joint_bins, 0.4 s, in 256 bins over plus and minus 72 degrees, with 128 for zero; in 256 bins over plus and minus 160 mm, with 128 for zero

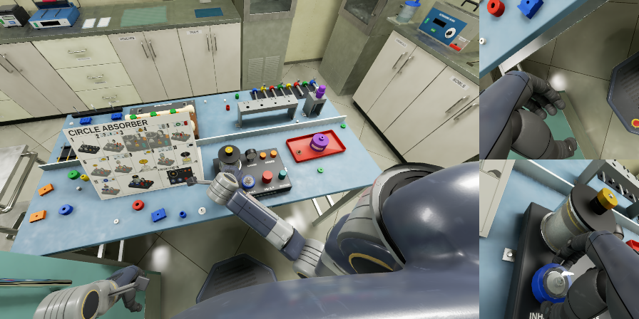R joints -29 2 -7 98 -32 -82 61, 421 -79 74, 0 1 -100, 90 -44 0, 48, tips 14 15 124, 24 78 125, 6 78 125, -10 42 57, -22 41 52. L joints -26 -51 26 133 19 -76 7, 157 252 93, -47 0 -88, -88 0 47, 40, tips 15 -19 124, 21 -74 125, 4 -74 126, -12 -75 122, -27 -77 109. Torso joints 739. Base. Head -18 56. Camera 98 -22 738, 53 -17 -83, -31 -95 0

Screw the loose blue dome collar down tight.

116 153 135 100 124 87 190 88 128 124 129 129 130 129 128 131 128 128 128 128 128 129 127 128 128 128 128 128 128 128 107 128 128 128 128 128 128 128 128 128 128 128 128 128 128 128 129 128 128 128 128 128
